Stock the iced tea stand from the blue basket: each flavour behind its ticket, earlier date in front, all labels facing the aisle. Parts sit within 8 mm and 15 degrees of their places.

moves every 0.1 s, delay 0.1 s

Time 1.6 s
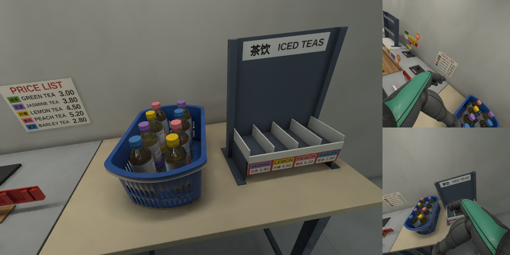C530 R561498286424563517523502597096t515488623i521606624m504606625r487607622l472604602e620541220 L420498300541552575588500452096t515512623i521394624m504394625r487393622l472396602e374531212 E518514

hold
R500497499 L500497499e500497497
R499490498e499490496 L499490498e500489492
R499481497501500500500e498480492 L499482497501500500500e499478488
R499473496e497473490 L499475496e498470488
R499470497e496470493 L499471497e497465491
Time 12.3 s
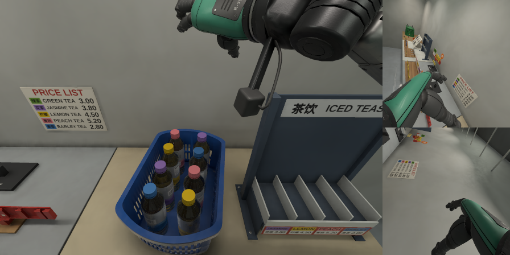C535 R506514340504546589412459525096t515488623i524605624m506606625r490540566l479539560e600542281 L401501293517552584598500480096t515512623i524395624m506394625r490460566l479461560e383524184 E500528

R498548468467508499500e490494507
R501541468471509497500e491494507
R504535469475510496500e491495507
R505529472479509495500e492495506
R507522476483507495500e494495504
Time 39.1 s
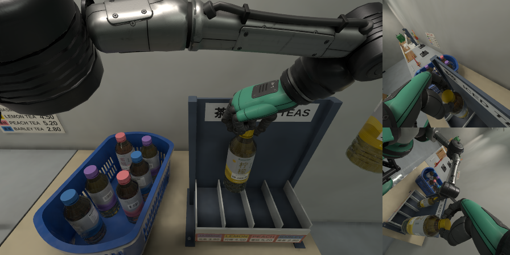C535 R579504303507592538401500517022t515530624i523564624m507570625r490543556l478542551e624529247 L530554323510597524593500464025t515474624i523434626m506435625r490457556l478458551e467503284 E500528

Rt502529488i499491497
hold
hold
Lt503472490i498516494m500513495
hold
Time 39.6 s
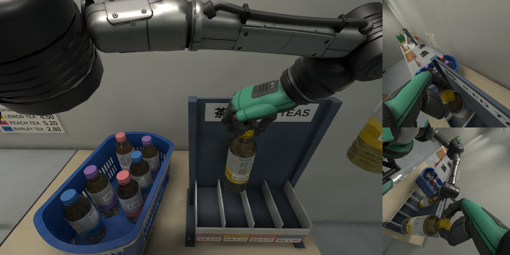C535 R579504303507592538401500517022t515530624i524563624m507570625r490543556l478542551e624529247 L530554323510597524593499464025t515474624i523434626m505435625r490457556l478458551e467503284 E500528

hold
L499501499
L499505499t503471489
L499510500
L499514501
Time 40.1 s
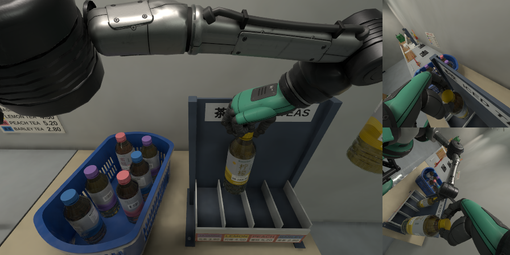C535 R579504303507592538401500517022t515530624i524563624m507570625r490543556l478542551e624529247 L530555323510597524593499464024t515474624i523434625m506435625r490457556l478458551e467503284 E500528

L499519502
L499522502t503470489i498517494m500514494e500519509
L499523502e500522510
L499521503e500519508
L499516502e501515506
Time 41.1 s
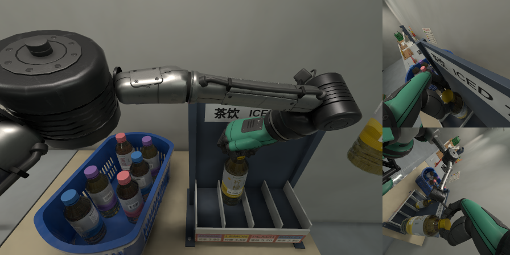C535 R580505303507592538401500517022t515530624i524563624m507570625r490543556l478542551e624529247 L530572326510596524593499464025t515474624i524434625m506435625r490457556l478458551e466517290 E500528

Li499498500m500498500
Rt503529489i498492498 Lt499501500i500498500m500498500
Lt500501500i500498500m500497500
Lt500505500i500495500m500494500r500501501l500501501
Lt500505500i500494500m500494500r500500503
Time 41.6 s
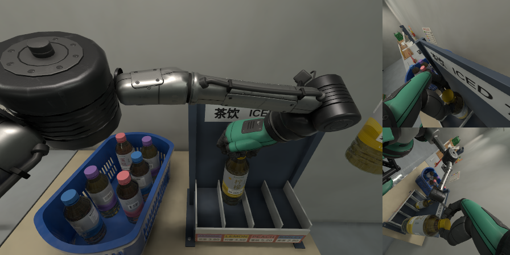C535 R580505303507592538401500517022t516529624i524564625m507569625r490543556l478542551e624529247 L530573325510596524593499464031t515478624i523431625m506432625r490457556l478458551e467517290 E500528

Lt499504500i500496500r500501505l501502505
Rt502527489i498493498m498480490 Lr500503505l501501503
Rt502526490i498494498 L499497500t499500500m501499500r500502506l501501506
Rm499481491 L499492499t500498500r500500503
Rt501528488i498492497m500480490 L499484497t500499500i500498500m500498500r500499503l500501504
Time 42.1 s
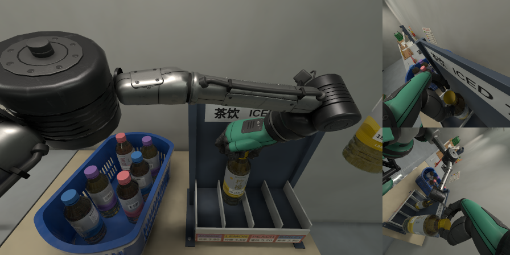C535 R580505303507592538401500517022t517529624i524564625m505569625r490543556l478542551e624529247 L530572325510596524593499464041t515483624i523426625m506426625r490460563l479460556e467517290 E500528

Rt501531487i498490497m500479490 L500475493m500498500r500500502l500500502
Rt501532486 L496470488500502501500t500502500i500497500m500497500
Rt501533485i498489497m499478489 L487469483500508500500e479480499
R496500499500499500500 L474472483500516500500e459468497
R488503499500497500500 L461477485500524500500e440463493
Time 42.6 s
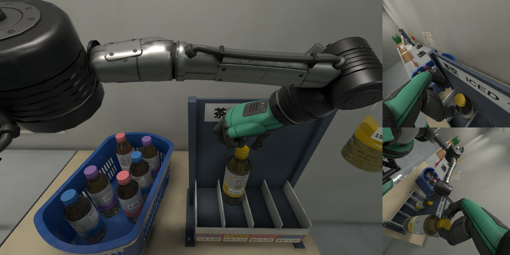C535 R579505303507592538401500517022t517530624i524564625m506569625r490543556l478542551e624529247 L527559320512596524590499457045t515483624i524423625m506423625r490459566l479461559e462510289 E500528

R478507498500495500500 L452481486500530500500e426472491
R470512498500492500500t500532486 L448483486500533500500
R462517499500490500500t499531487i498490497 L448483487500533501500
R454523498500487500500 L448484488500533501500
R448526498500486500500t499530487i498491497m500479490 L448484489499533501500
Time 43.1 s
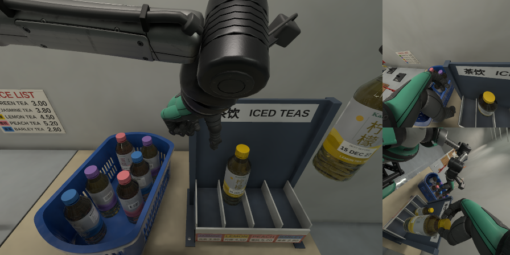C535 R566512303502592538400501504022t517530624i524564625m505569625r490543556l478542551e624531248 L503550313522596515555500417046t515484624i524423625m506423625r490459566l479461559e425500284 E500528

R446526498500485501500t499529488e493507518 L448484488499534500500e419526457
R448526498500485501500 L448484488500534500500e426531448
R453527499500487501500 L448484488501533500500e437535443
R460529501500489501500 L448484489500533501500e450535442
R468532503501491501500 L449484489500534501500
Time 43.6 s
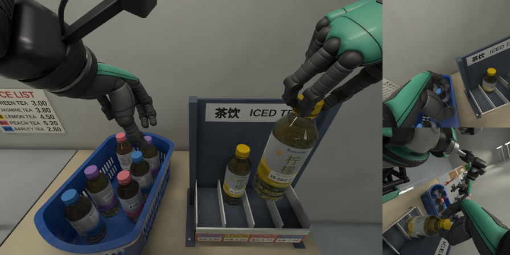C535 R539527302492592537402500479022t516530624i523564625m505569625r490543556l478542551e620535258 L477542307526596500499500400046t515484624i524423625m506423625r490459566l479461559e386514261 E500528

R477535505500493500500 L454485490500531500500
R486536507500496500500 L463488492500524500500
R493535508500498501500 L476492494500516501500
R499532508 L490496497500508501500
R501526507t498529488i499492498m501480490 L498498499
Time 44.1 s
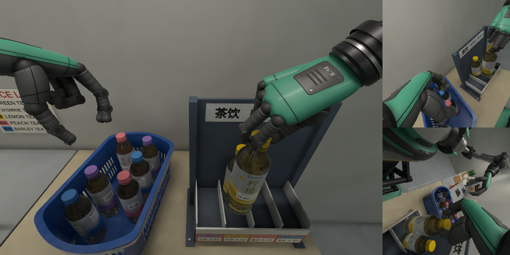C535 R530545305489592537404500471022t516530624i523564625m505569625r490543556l478542551e618542260 L459536302524597489458500409046t515484624i524423625m506423625r490459566l479461559e374526240 E500528

R501518505
R500510502 L500500500500500500500
R500503500
Rt503528489i498494498
R500498499
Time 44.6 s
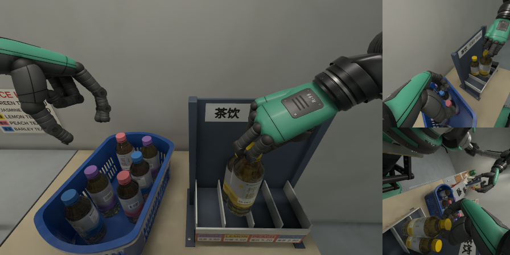C535 R530553307488592537404500471022t512530624i524563625m508570625r490543556l478542551e619545257 L459536302524597489457500410046t515484624i524423625m506423625r490459566l479461559e374526240 E500528

hold
Rt504527489
hold
R500497500t504528488 L500500500
Rt505530488i499493498
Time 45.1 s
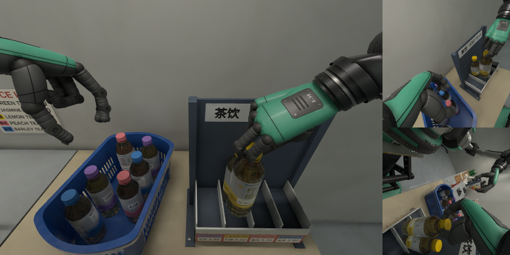C535 R530553307488592537404500471022t513529624i524563624m508570625r490543556l478542551e619545257 L458536303524597489457500410046t515484624i524423625m506423625r490459566l479461559e374526240 E500528

Rt505531487m497478490
Ri498492498
L500500499
hold
R501501500
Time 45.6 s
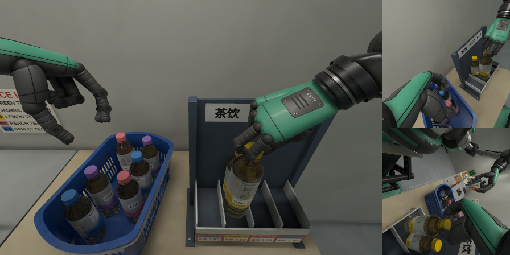C535 R530553307489592537404500471022t516530624i523564625m504569625r490543556l478542551e619545258 L459536303524597489457500410046t515484624i524423625m506423625r490459566l479461559e374526240 E500528

R501505500
R501510500500501500500
R501513500
R501517500501502500500t500530487i499491497
R501520500
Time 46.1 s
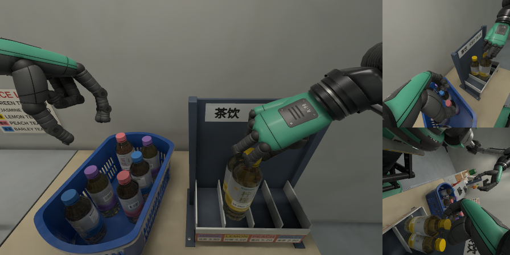C535 R530558308489592537404500472022t516530624i523564625m504569625r490543556l478542551e620546256 L459536303524597489457500410046t515484624i524423625m506423625r490459566l479461559e374526240 E500528

R501521500500501500500
R500525499t502533486m502479490
R499528500t506538482i498487495m502482494e503502493
R499522502
R500512502t503513494i499490497m500496502
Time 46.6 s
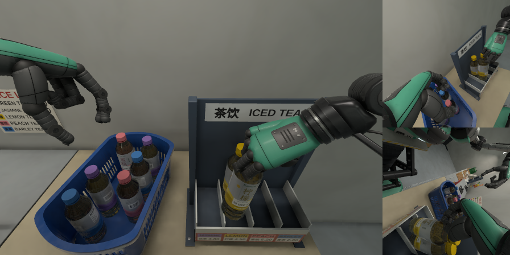C535 R531568308490592537404500473000t516551616i522557622m506554618r490543556l478542551e622547251 L459536303524597489457500410046t515484624i524423625m506423625r490459566l479461559e374526240 E500528

R500507500t502508497i499492497m500497501
Rt501500501i499496499m500502502r500499501l500499501
R500501499t499484505i500507501m500512504r500496504l501499502
Rt498471507i501515502m501519505r500497508l501498507
Rt498471506i501516502m501518504r500499505l501498505
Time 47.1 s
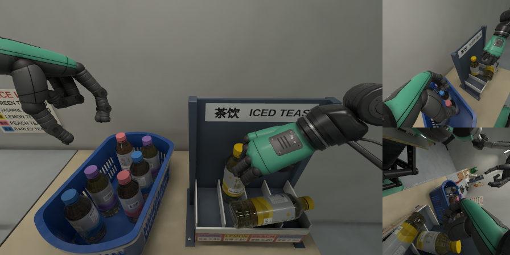C535 R531571308490592537404500473000t516545619i523560623m506560622r490541558l478541552e622547251 L459536303524597489457500410046t515484624i524423625m506423625r490459566l479461559e374526240 E500528

Rr500500503l500499503
Rt500492501r500500502l500500502
Rl500500502
Rr500500502
Rr500500502l500500501
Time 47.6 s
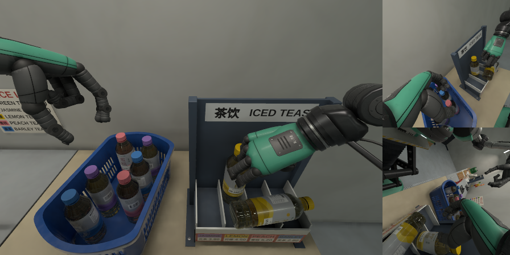C535 R531571308490592537404500473039t515520624i524574625m507574625r490540564l478540558e622547250 L459536303524597489457500410046t515484624i524423625m506423625r490459566l479461559e374526240 E500528

Rl500500501
hold
hold
hold
R500494500
R500488499t500498500i500502500m500502500
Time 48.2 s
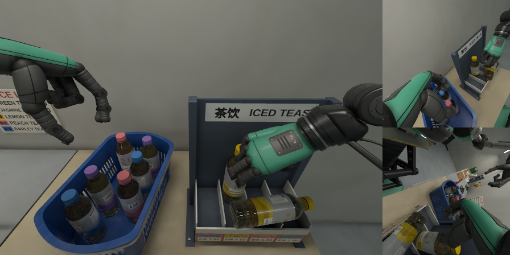C535 R531571308490592537404500473039t515520624i524574625m507574625r490540566l478540559e622547250 L459536303524597489457500410046t515484624i524423625m506423625r490459566l479461559e374526240 E500528

R500478494
R500471489t500497500i500502500m500502500
R500472487i500502500m500502500
R500478487
R500487492
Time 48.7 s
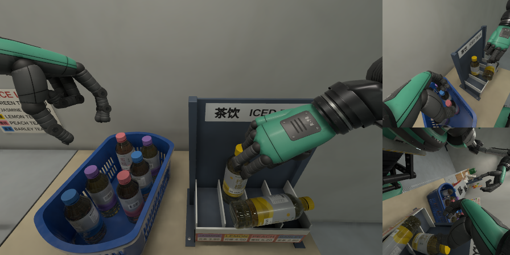C535 R531559304490592537404500473045t515517624i524577625m507577625r490540566l478540559e622545251 L459536303524597489457500410046t515484624i524423625m506423625r490459566l479461559e374526240 E500528

hold
hold
hold
hold
hold
B500508500
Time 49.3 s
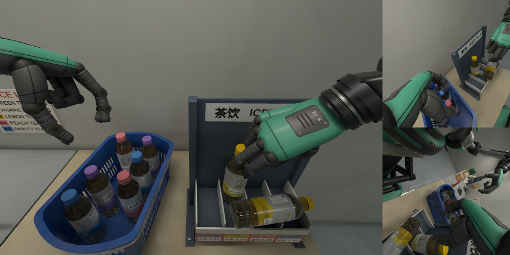C535 R531557303490592537404500473045t515517624i524577625m507577625r490540566l478540559e622544251 L459536303524597489457500410046t515484624i524423625m506423625r490459566l479461559e374526240 E500528

B500521500
B500536500
B500544500
B500546500
B500540500
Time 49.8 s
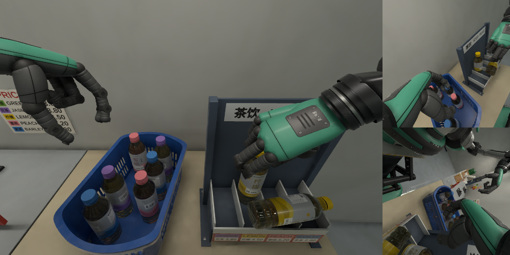C535 R531557303489592537404500473045t515517624i524577625m507577625r490540566l478540559e625544251 L459536303523597489457500410046t515484624i524423625m506423625r490459566l479461559e377526240 E500528

B500529500
B500513500
hold
hold
L503503503501506502500 B500501500
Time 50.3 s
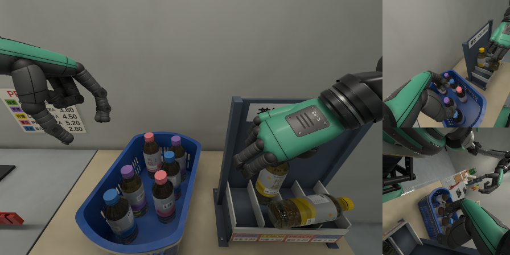C535 R531557303490592537404500473045t515517624i524577625m507577625r490540566l478540559e622544252 L459536303524596489457500410046t515484624i524423625m506423625r490459566l479461559e374526240 E500528

L498508506502513504500
L495514510504520506500
L497518512506525508500
L502519513507529508500
L503519513508530508500
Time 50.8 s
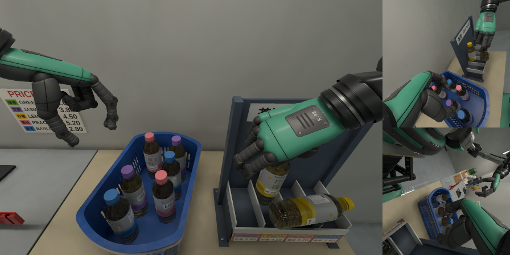C535 R531557303490592537404500473045t515517624i524577625m507577625r490540566l478540559e623544251 L458542307511599489431500427046t515484624i524423625m506423625r490459566l479461559e375527244 E500528

L500519513509529507500
L497520513510529505500
L497520512511529504500
L498520512511529503500e502503507
L498519512511529503500
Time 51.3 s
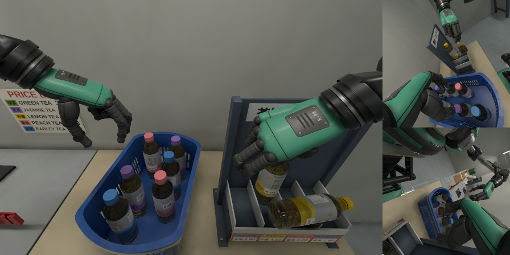C535 R531557303490592537404500473045t515517624i524577625m507577625r490540566l478540559e623544251 L457553314499600504404500472046t515484624i524423625m506423625r490459566l479461559e377529250 E500528

L498519512511530502500
L497520512511530500500
L496520512512529499500
L495520512512529498500
L496520512511529497500
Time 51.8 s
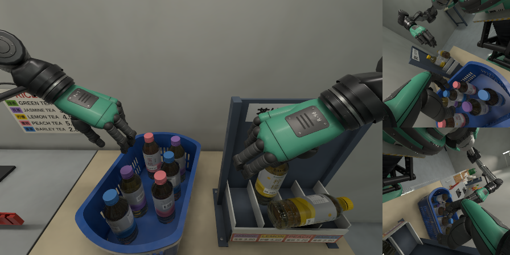C535 R531557303490592537404500473045t515517624i524577625m507577625r490540566l478540559e622544251 L456563321505597523403500524046t515484624i524423625m506423625r490459566l479461559e379532255 E500528

L497522512509527496500
L497524511508524496500e506507511
L497527508506518497500
L497529505504511498500
L499527502502505499500
